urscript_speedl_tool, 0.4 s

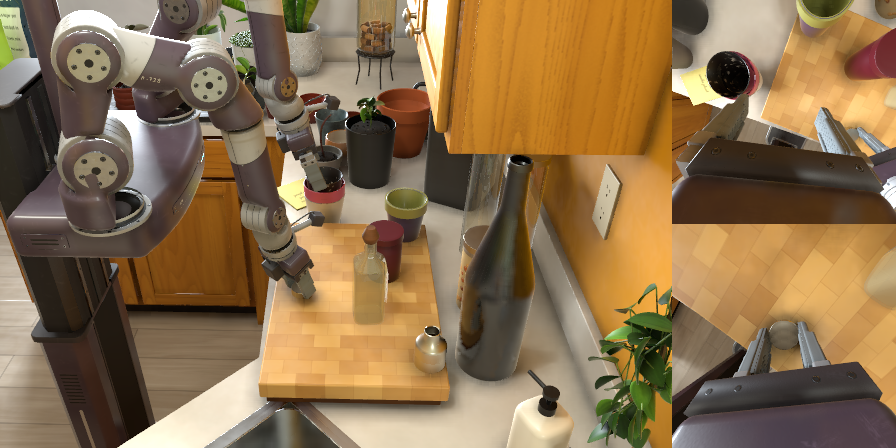R -77 818 980, 24 94 25, 71 0 -70, 40. L -48 667 1181, 30 94 16, 17 11 -98, 94. Camera 898, 0 56 83, 100 1 0

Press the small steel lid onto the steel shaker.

speedl(in_tool([0.003, 0.002, -0.011, -0.01, 0.00, 0.02]), a=5) # right
rq_move(254) # right
speedl(in_tool([0.001, 0.000, 0.001, 0.00, 0.00, 0.00]), a=5) # left
rq_move(0) # left
